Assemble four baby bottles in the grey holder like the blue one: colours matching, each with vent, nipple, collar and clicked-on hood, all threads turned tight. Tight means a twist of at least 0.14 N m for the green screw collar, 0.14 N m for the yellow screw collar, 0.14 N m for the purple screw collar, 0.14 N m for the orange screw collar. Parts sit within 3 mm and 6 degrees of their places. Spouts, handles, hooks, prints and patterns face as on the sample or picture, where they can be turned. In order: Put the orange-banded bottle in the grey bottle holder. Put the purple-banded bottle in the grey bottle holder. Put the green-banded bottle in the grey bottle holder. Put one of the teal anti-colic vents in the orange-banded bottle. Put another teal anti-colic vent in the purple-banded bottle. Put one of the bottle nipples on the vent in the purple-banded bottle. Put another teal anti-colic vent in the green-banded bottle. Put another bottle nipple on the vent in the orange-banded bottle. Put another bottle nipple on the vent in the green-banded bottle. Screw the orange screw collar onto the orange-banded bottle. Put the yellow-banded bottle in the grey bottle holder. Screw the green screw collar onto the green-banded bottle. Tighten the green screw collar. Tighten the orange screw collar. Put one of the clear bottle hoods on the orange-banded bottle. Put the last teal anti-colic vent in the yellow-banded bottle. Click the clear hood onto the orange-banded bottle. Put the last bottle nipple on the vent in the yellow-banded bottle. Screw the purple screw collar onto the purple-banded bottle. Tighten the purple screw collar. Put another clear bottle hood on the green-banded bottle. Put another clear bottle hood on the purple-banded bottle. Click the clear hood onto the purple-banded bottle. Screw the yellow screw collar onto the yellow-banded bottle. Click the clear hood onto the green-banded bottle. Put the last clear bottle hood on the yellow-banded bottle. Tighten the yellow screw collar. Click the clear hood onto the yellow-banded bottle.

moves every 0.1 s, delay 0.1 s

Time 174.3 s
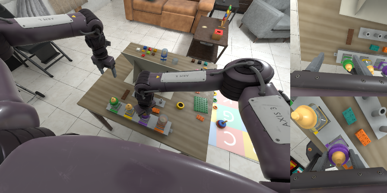C558 R502655314500600500592500539055e567559295 L447625367500600500594500466076e406535308 E514557

R501500498500552500500e501504499
R500500498500552500500e498501500
R500500498500552500500e498501500
R500500498500552501500e499501500
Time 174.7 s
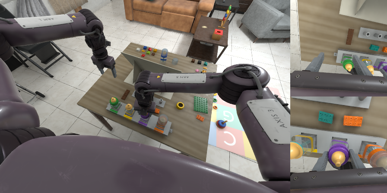C558 R502656314500600500592500462055e568560295 L447625367500600500594500466076e406535308 E514557

R500500499499552501500e499502500
R500500499499552501500e499501500
R500500498500553500500e498502500
R500500498500553500500e499500500
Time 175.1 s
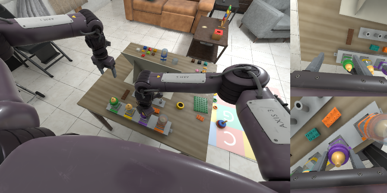C558 R502656314500600500538500407055e568560295 L447625367500600500594500466076e406535308 E514557

R501500499500552501500e500502500
R501500499500551501500e500501500
R500500499500545500500
R500500499500536500500e498502500
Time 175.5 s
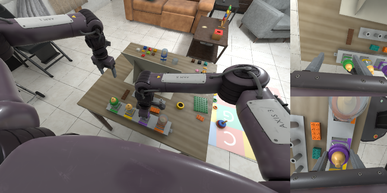C558 R502656314500600500463500407055e568561295 L447625367500600500594500466076e406535308 E514557

R501500498500522500500
hold
R501499498
hold
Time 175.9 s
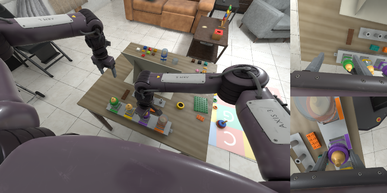C558 R502656314500600500441500419054e568560294 L447625366500600500594500466076e406535308 E514557

R501499498500502500518
hold
hold
hold
hold
